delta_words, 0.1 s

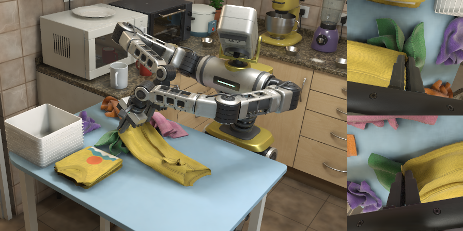R -58 815 1554, -32 95 3, 70 25 -67, 4. L -147 817 1458, -41 88 23, -64 -46 61, 5. Base. Camera 906, 3 46 89, 100 -6 0

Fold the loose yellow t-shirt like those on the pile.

R right 15 up 17 near 14 tipaway 0 close 4 L right 15 up 18 near 15 tipaway 1 cw 1 close 1 B500500500
